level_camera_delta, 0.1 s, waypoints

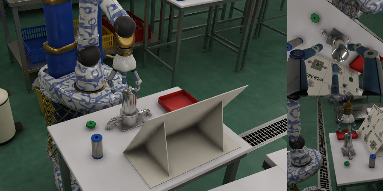R -47 710 1094, -1 100 0, 85 0 53, 74, tips 0 -45 147, 39 22 146, -39 22 146. Camera 887, 2 56 83, 100 -4 0

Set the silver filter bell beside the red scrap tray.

R522512507501454499498t500502500i498499500m502499500
